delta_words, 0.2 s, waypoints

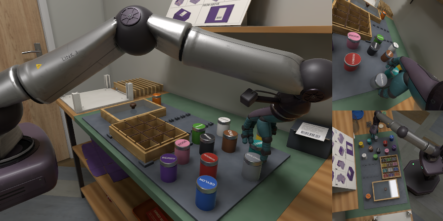R 234 291 469, -1 100 1, -8 -1 100, 68, tips 15 5 125, 24 88 125, 6 88 125, -10 40 66, -21 39 60. Base. Camera 394, 0 37 93, 100 1 0

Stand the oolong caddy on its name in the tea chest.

R right 2 down 4 tipaway 0 open 1t500500500i500501500m500500500l500500500 B500500500
